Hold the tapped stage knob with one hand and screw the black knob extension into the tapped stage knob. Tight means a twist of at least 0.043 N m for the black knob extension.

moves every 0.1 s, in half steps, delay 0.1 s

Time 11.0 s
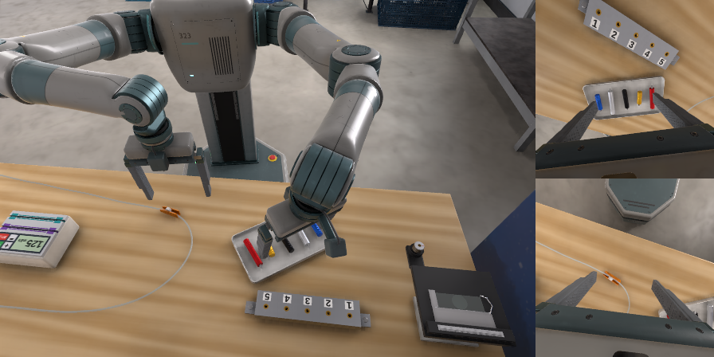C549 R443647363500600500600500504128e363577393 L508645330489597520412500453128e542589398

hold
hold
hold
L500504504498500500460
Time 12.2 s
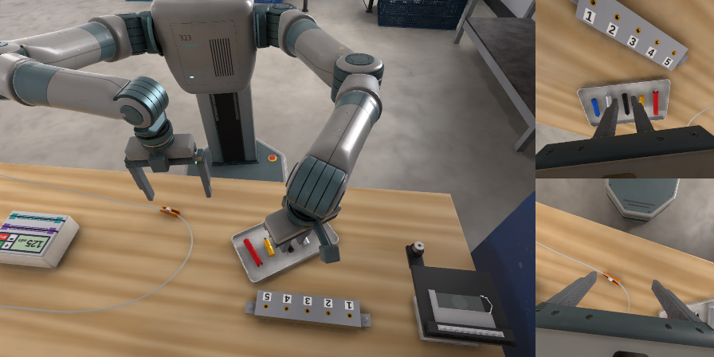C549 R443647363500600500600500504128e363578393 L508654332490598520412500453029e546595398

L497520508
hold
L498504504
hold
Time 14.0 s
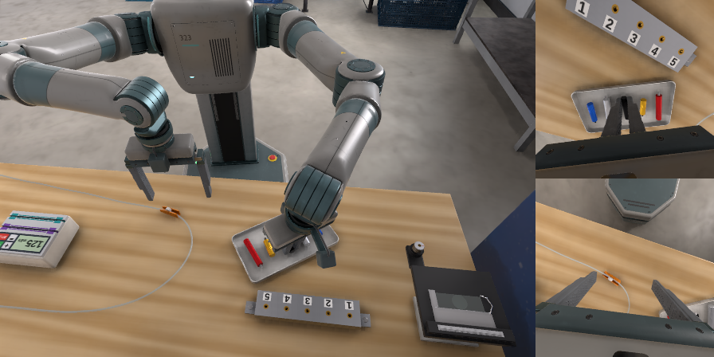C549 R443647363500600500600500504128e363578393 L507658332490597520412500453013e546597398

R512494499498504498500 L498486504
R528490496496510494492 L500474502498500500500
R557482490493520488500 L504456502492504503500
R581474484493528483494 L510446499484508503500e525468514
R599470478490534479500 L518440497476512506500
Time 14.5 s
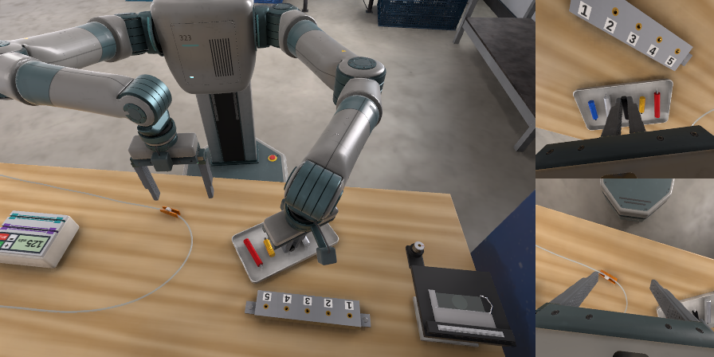C549 R447646362502600498600498499120e365577392 L507655332490598519412499453013e547595399

R606468476490536475494e554494494 L522440494472514506500
R606468476490536473500 L528442494470514506500
R606468476492538473493 L531444492468514506500
R602470476494538472500 L537448491468514504500
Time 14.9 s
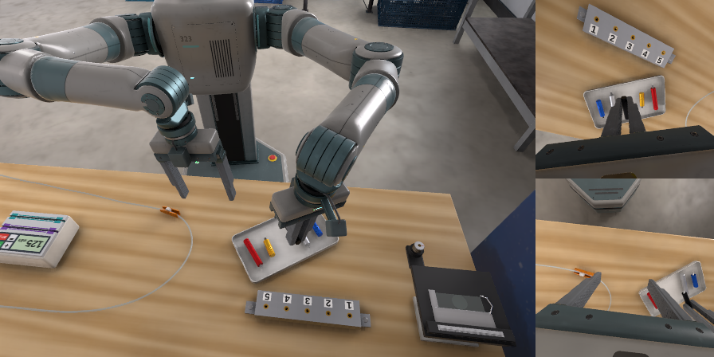C549 R464641357514599491597484480108e374576391 L511645331487599505409490461013e557590404

R602470476496538470494 L539448491468516504500
R598472476496536470500 L544452493468516502500
R596474474496536468494 L548454492468516502500
R594474477498536468500 L552456492466514503500
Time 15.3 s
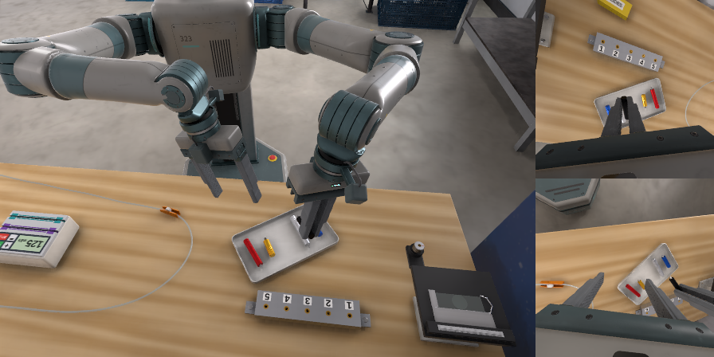C549 R481637353527595484586469460095e382576390 L517637329484598488406481472013e568587411

R592476477500536468493 L554456492466514503500
R589476479500534468500e542508497 L556458492466514501500
R587478477501534466494e540510497 L558460492466514499500
R585480477501532466500 L560464491466512499500
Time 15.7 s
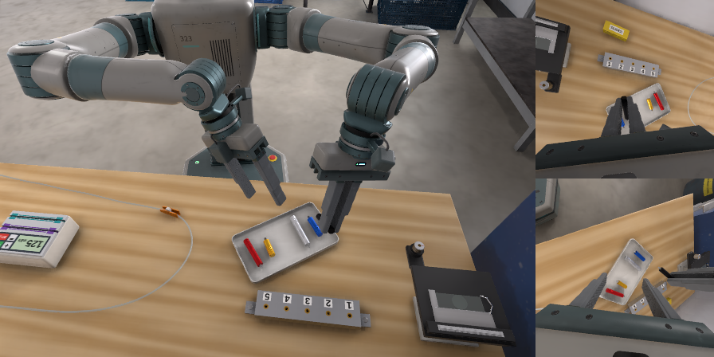C549 R497633348539589477569455444082e389577390 L527630327481594470404475484013e579588419

R581482478503532466494 L562466491466512499500
R581482478505532465500 L561468489466512499500e550516554
R579480478505532463493 L562470491466512499500e548516554
R577482478507530463500 L560472491466510497500
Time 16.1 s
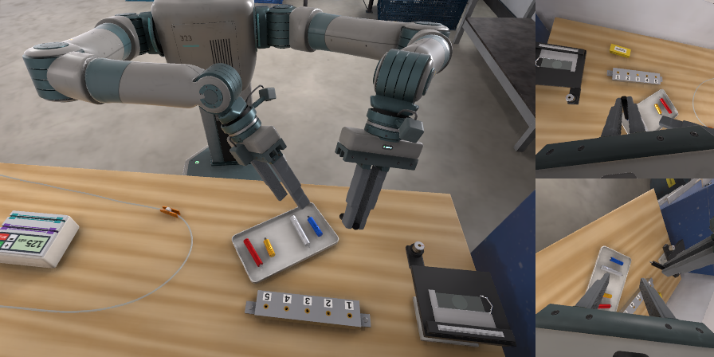C549 R511630344550581470548445431070e396578389 L537624325479586454404474496013e589590429

R573484478507528461494 L560472493466510497500
R569486479509528461500 L558474494465510495500
R567488479509526461494 L558478492465510495500
R565488481511526461500 L556478492463508495500
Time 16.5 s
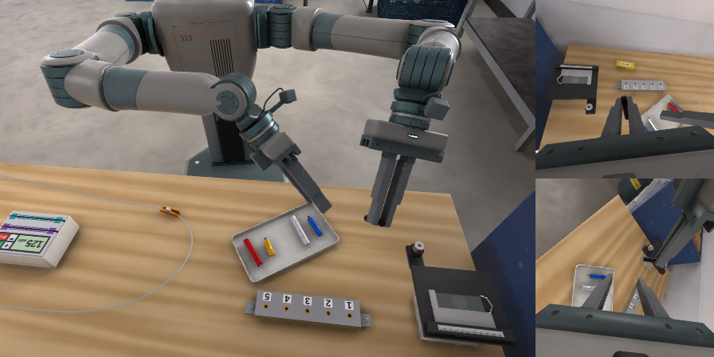C549 R524628340561571463523441423057e401582389 L548620323477576439403476507013e597594438

R565490481511524461493 L554480494463508495500
R563490481513524461500 L550482494463508495500
R559492481513522461500 L548484494463508495500
R557492480513522459500 L542486495465506495500
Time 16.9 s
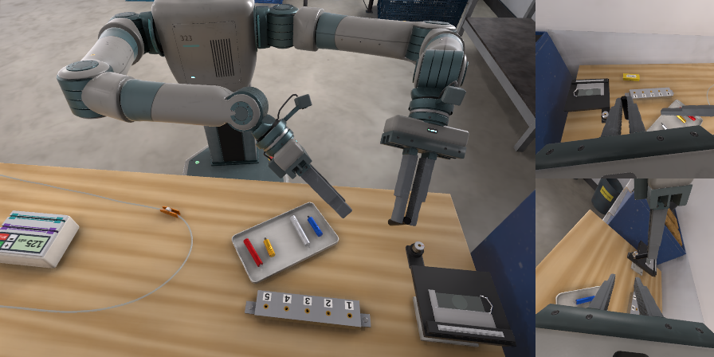C549 R537626336570558458495445417044e408591388 L558617321475561425403482517013e605600450

R553494480513520459500 L540488495465504495500
R551496482515518459500e536562501 L534488495463504493500
R549496482515518459500 L530492496463504493500
R547498482517516459500 L526494498463504493500
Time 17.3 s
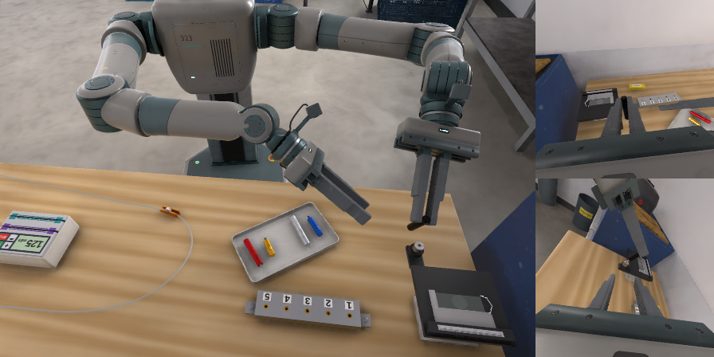C549 R545626332576546454476454414044e412598388 L564616320474547416403488523013e607603456

R547500484517514459500 L518494499465502495500
R541500481517514457500 L512496499469502494500
R541502483517512457500 L506496500474500496500
R535504481517510457500 L500498500482500495500
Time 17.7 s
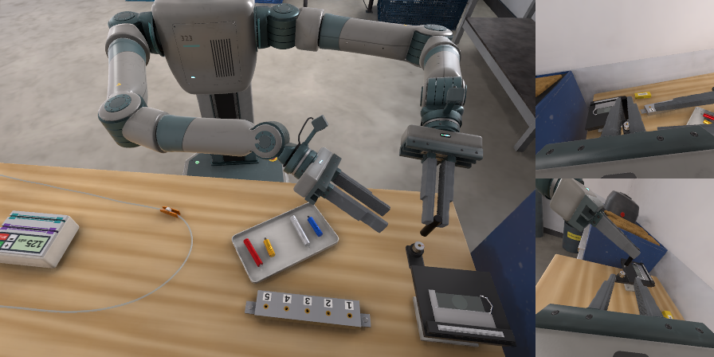C549 R554626328582530451458473414044e419615390 L568615319474529408403497526013e610608463

R533504483517508459500 L498498502488500497500
R525504486515508463500
R521504490514506469500
R513502493508504477500 L496496502
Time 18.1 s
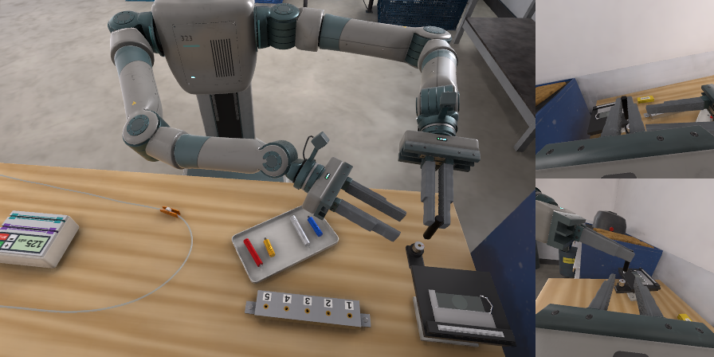C549 R559627326584517449450490414044e424626393 L569615319475523406403500526013e611610464

R508500495505502486500
R502498498503502492500
R500498502
hold
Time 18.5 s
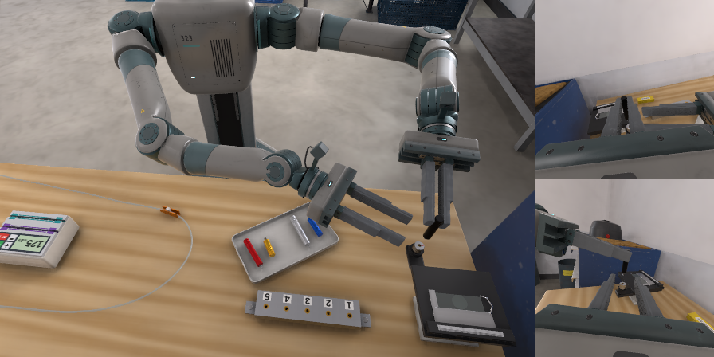C549 R561628324585511448448499414044e428632396 L569615319475523406403500526013e611610464

hold
hold
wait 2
R496494504
R496494506
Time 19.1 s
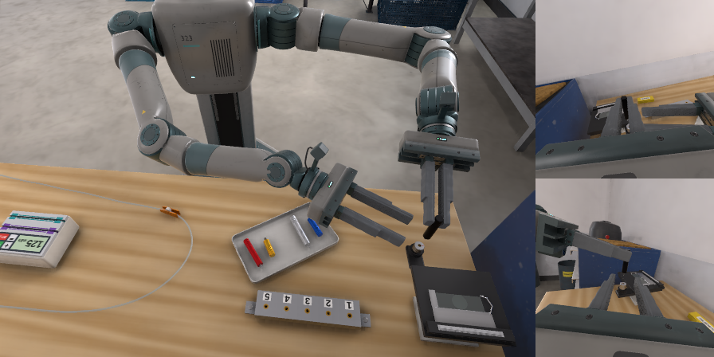C549 R562628324585511448448500415044e428633396 L569615319475523406403500526013e611610463

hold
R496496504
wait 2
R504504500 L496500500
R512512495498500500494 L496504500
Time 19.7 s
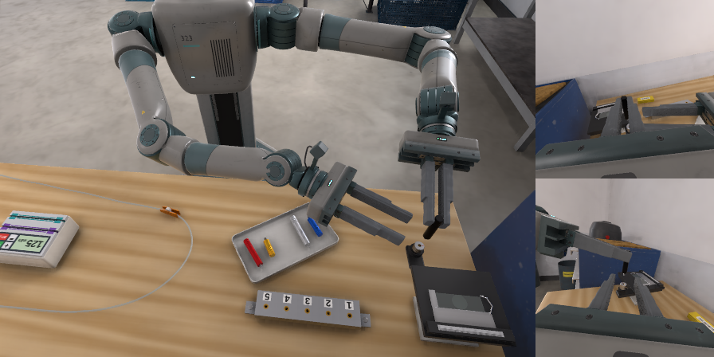C549 R561627325585511448448500415044e428633396 L569615319475523406403500526013e611610463

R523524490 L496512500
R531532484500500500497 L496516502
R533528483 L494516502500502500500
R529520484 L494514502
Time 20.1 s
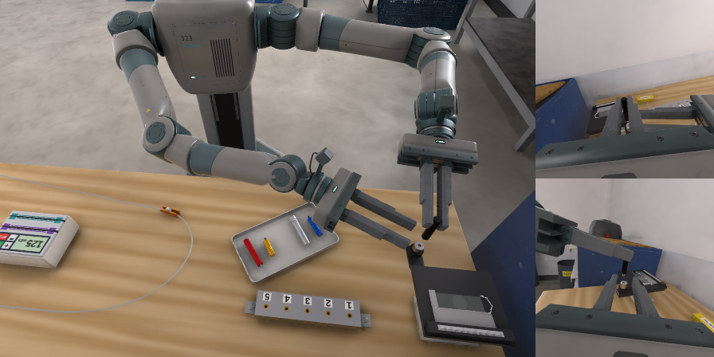C549 R565631323585510448448500415035e433632398 L568617319475522406403500526013e610610463

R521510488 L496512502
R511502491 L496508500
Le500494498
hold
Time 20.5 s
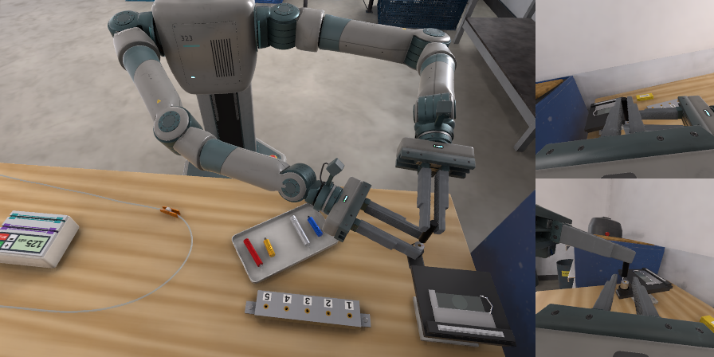C549 R570634319585510448448500414035e440626400 L568620319474523406404500527013e610611463

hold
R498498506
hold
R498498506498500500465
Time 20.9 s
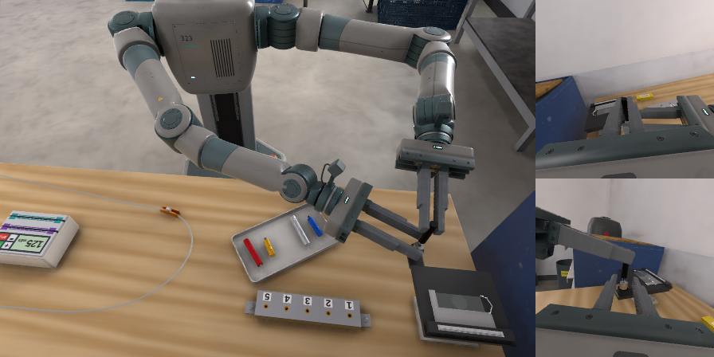C549 R570634319585510448448500415035e441626400 L568620319474523406404500527013e610610463

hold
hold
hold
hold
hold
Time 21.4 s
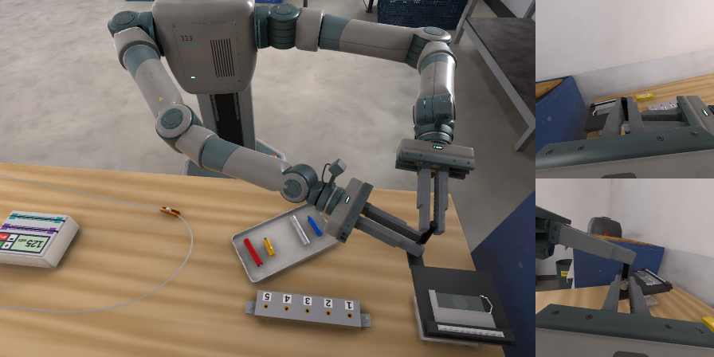C549 R570634319585510448448500415018e441626401 L568620319474523406404500527013e610610463

L496498502
L496502500
L496504500
L496504500
L496502500
hold
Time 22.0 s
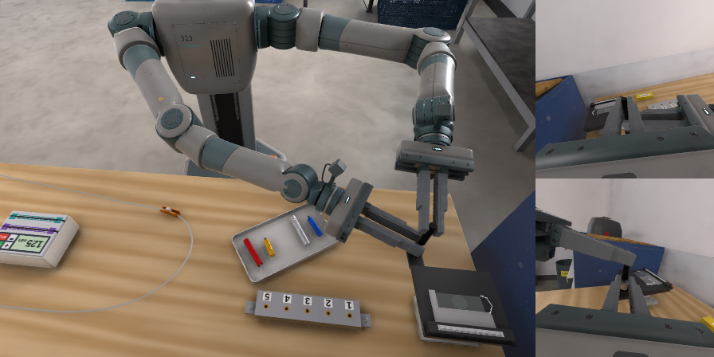C549 R570634319585510448448500415018e441626401 L568621318474523406404500527013e610610463

L496500502
L496502502
L498502502498498502500
R496496504 L498496502500500500500
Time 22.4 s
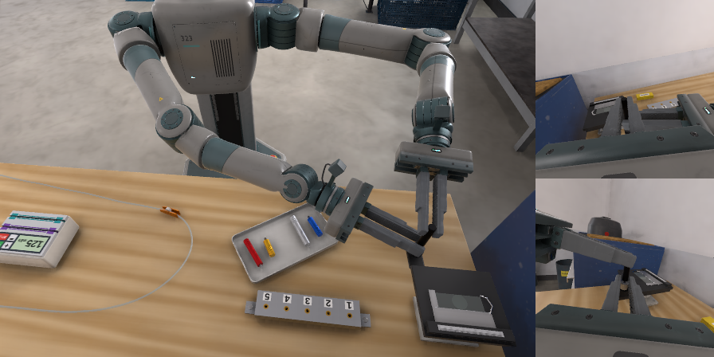C549 R570634319585510448448500415018e441626401 L568622318474523406404500527013e610611463

L498496504500500500500
hold
hold
hold
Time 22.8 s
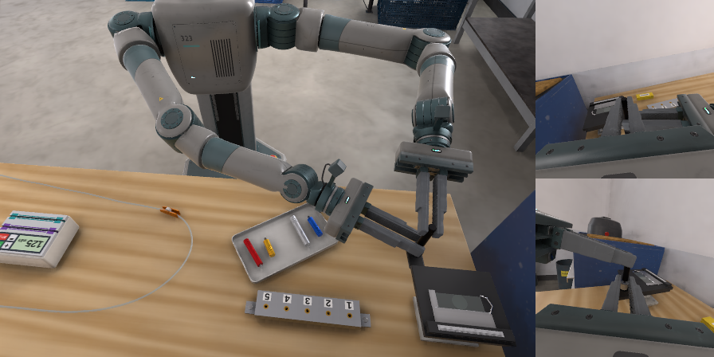C549 R570634319585510448448500415018e441626401 L568622318474523406404500527013e610611463

hold
L494500504500506500500
L494498504500512500500
L496500504500518500500
L496498504500518500500
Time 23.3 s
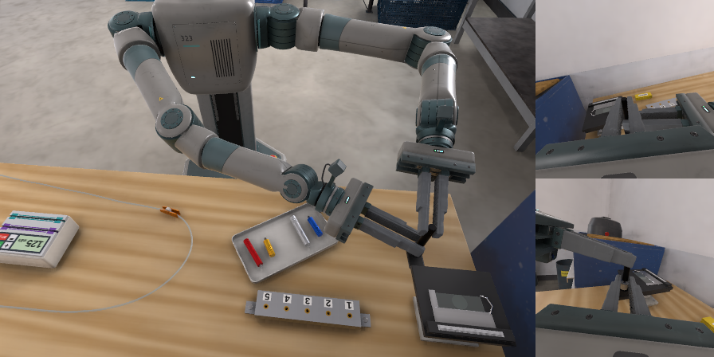C549 R570634319585510448448500415018e441626401 L568622318469522408405500532013e610609463

L498498504500518500500
L498498504500518500500
L498498502500524500500
L496498504500530500500
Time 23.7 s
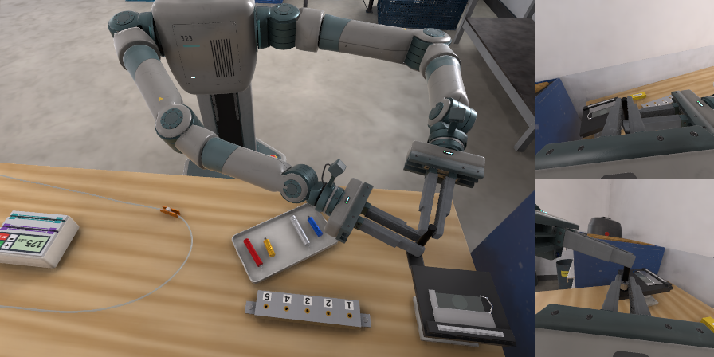C549 R570634319585510448448500414018e441626401 L568622318460522411409500541013e610610462

L496498504498536500500
L496496504498538500500
L496494504498538500500
L496494504498536500500
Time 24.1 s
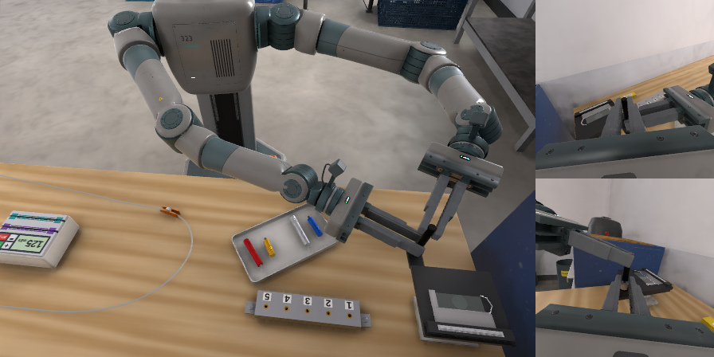C549 R570634319585510448448500414018e441626401 L567621318442523422420499560013e608617457

L496492504498530500500
L498492504496522500500
L498492502496512500500
Le493496483
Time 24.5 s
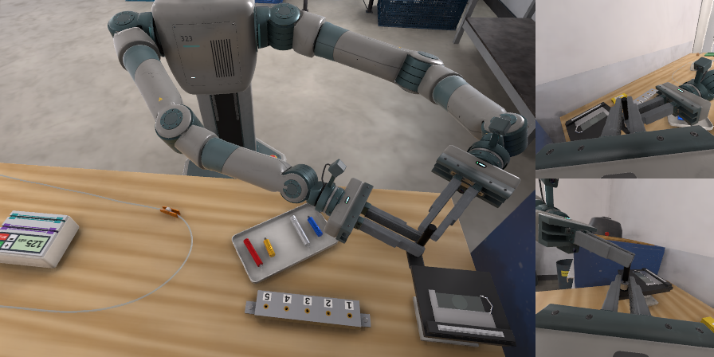C549 R570634319585510449448500414018e441626401 L567622319429523433431500573013e603619448

L498492502498502500500
hold
hold
R496496506
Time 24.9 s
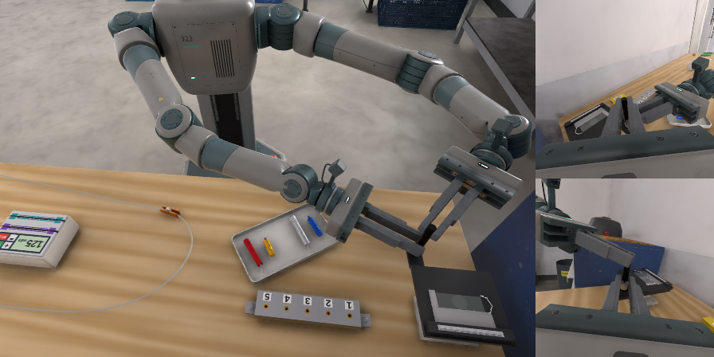C549 R570634319585510448448500414018e441626401 L567622319428523434432500574013e602618447

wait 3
L496496502500500500500
hold
hold
R496496504
hold
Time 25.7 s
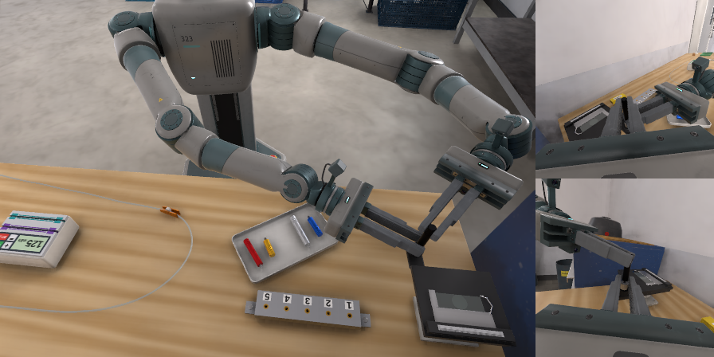C549 R570634319585510448448500415018e441626401 L567622319428523434433500574013e602618446

hold
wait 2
L496496502500500500513
hold
hold
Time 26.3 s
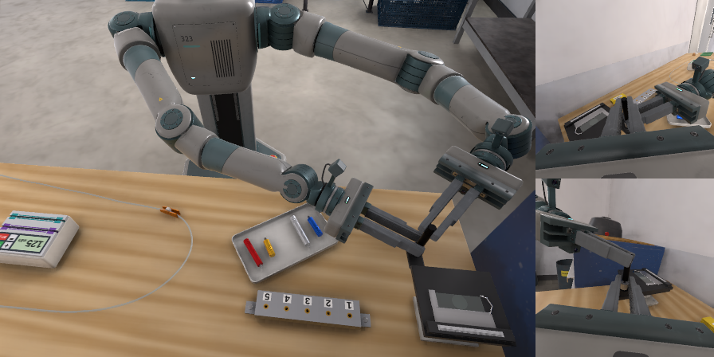C549 R570634319585510448448500414018e441626401 L567621319428523434433500574026e602618446

hold
hold
L500496504504500496500
L500494504507498491500
L500494504515498481500
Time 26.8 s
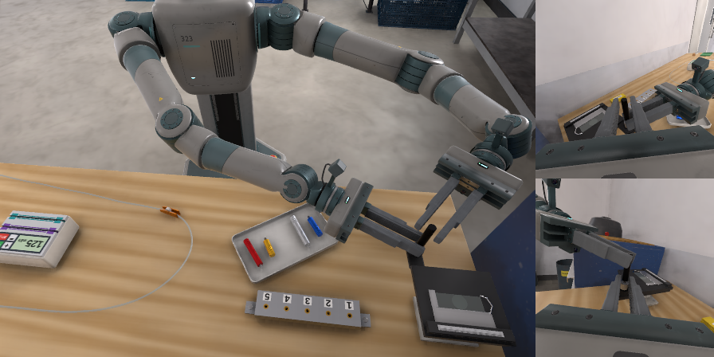C549 R570634319585510448448500414018e441626400 L567621319428524435433499574026e602618446

L498496504522498474500
L498496504530498468500
L500496504533498465500
L500496504533498463500
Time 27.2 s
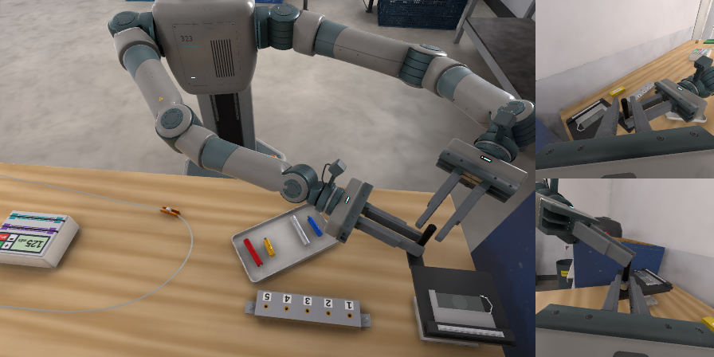C549 R570634319585510448448500415018e441626401 L567621319433539437432500573026e602611444

L502498504533496463500
L500498504533496463500
L502498504533496463500
L500498504533498463500
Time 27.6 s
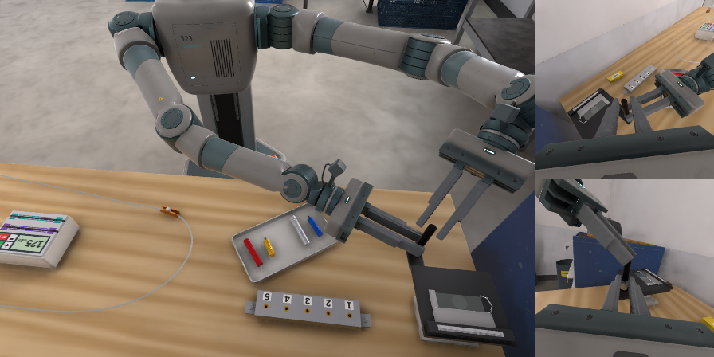C549 R570634319585510448448500415018e441626401 L568621319444563446431501572026e597601438

L498498504533498463500e441434436
L498496504533498463500
L498496504533498461500
L500496504533498463500
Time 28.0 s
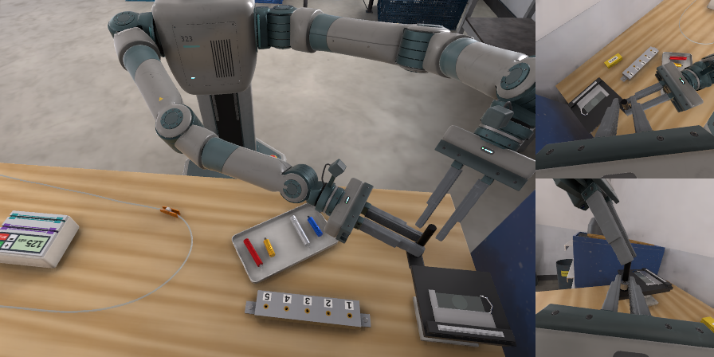C549 R570634319585510448448500414018e441626401 L568622319460582459430501572026e589590428

L500498504533498463500
L500498504533496463500
L498498506531496463500
L498498506529498466500
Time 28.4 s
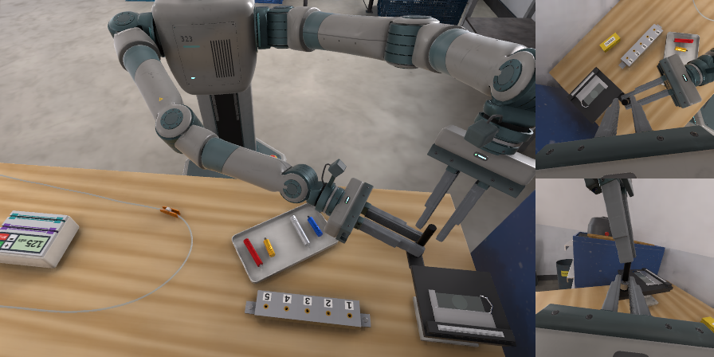C549 R570634319585510448448500414018e441626401 L568621320479595476430502571026e575582417

L498500506528498468500
L498498504522498474500
L496500504515500483500
L496500506507500489500
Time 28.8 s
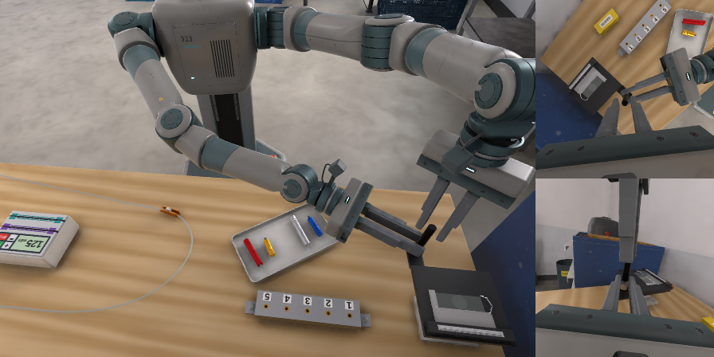C549 R570634319585510448448500414018e441626401 L569621320498600492429504571026e553577405

hold
hold
hold
hold
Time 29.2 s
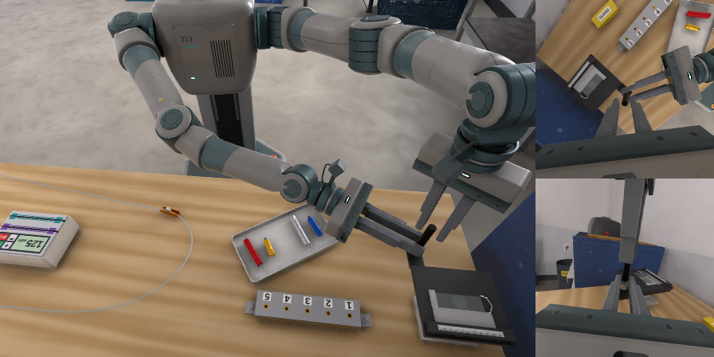C549 R570634319585510448448500414018e441626401 L569622320501600495429505571026e552577405

hold
L494498506500500500485
L494500506500502500500
L494500506502514500500
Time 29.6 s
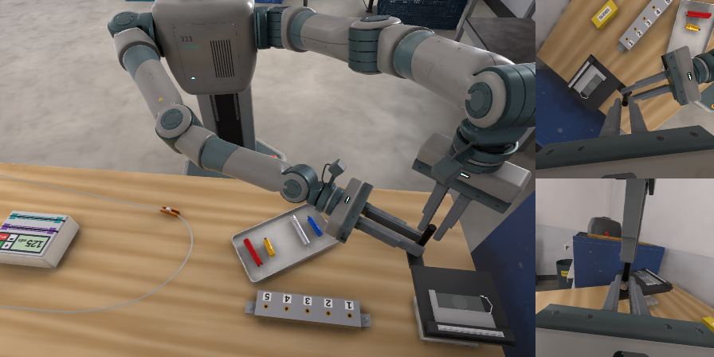C549 R570634319585510448448500414018e441626401 L569622320502600495430505571013e552577405

L496500506502532498496
L494500506502564496500
L496500506500594494500
L496500506500618494500
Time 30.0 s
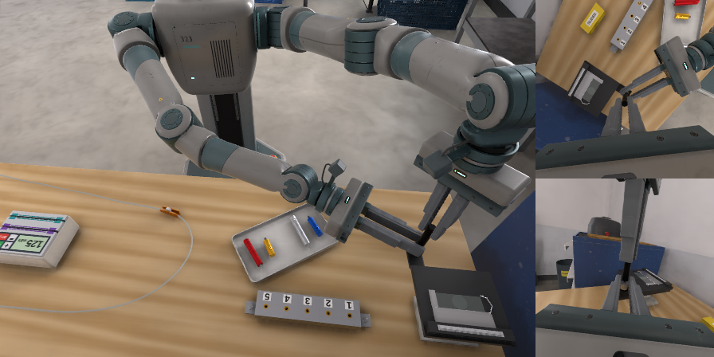C549 R570634319585510448448500414018e441626401 L569622320501600496447505585013e550577404

L496500506502630494500
L494500506502636494500
L494500506501638492500
L494500506502638494500e496500498
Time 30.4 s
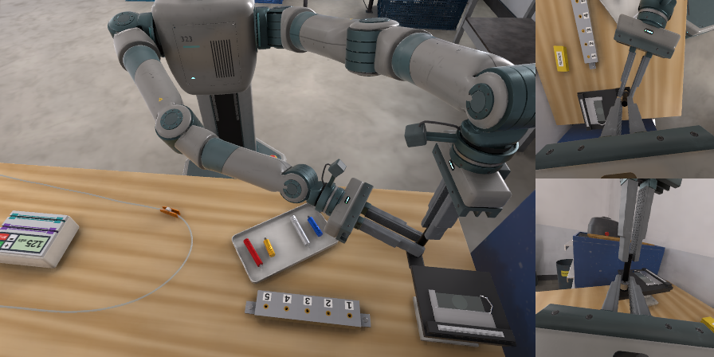C549 R570634319585510448448500414018e441626401 L569622320502600495519504598013e550577404

L496500506502634494500
L497500508502612496500
L497498508502584496500
L497498508502550498500
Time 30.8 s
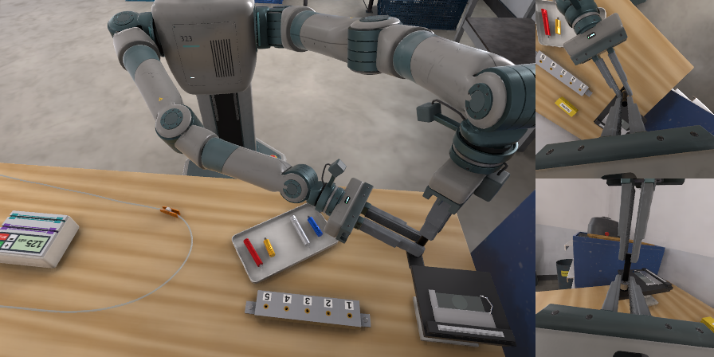C549 R570634319585510448448500414018e441626401 L568622320501600495579502561013e551576404

hold
hold
hold
L497498508
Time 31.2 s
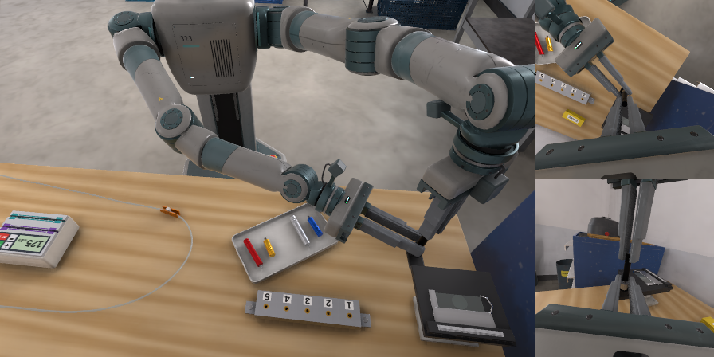C549 R570634319585510448448500414018e441626401 L568622320501600495588501548013e550577404

hold
L497498508500492500510
L497498508498478500500
L495498508498452502500
L496498506498420504500
L494498506498392504500
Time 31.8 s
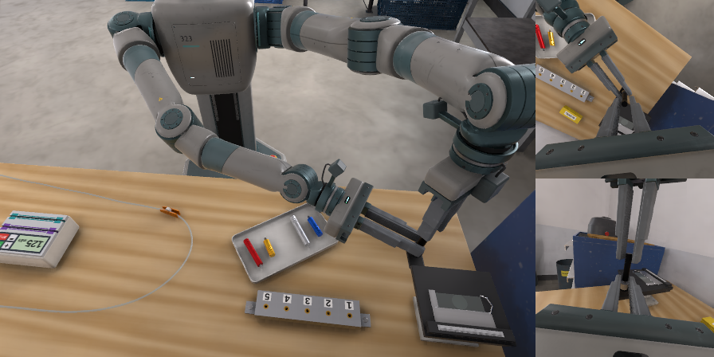C549 R570634319585510448448500414018e441626401 L569622320502600495582502558023e552577405

L494500504498374506500
L494500506498366506500
L497498508496362506500
L495498508498360506500e490500497
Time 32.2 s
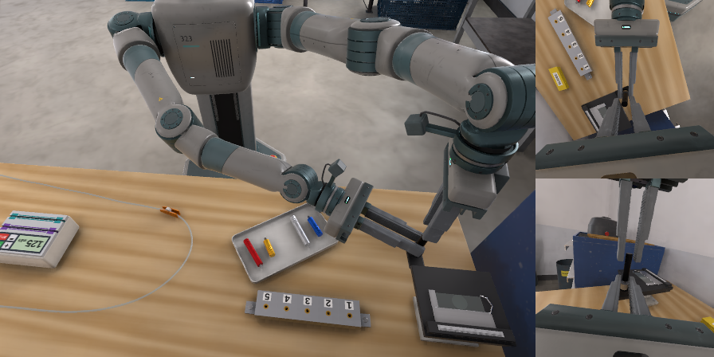C549 R570634319585510448448500414018e441626401 L569622320501600495528504596023e551577404

L497498508498360506500
L496498506498358506500
L496496504496360506500
L496498506496360506500
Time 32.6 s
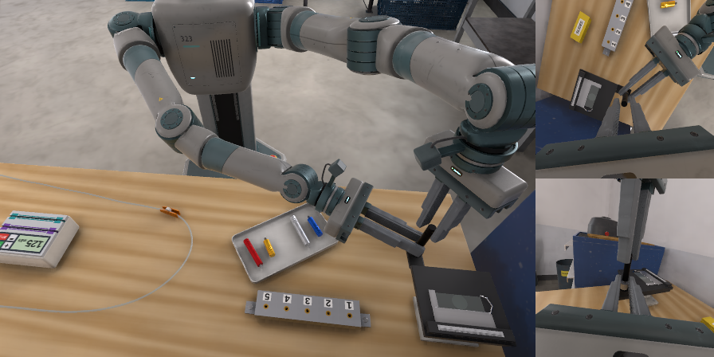C549 R570634319585510448448500414018e441626401 L568622320501600495449505586023e551576404

L496498506496360506500
L496498506498360506500
L494500506499360508500
L494500506498360506500e488500497
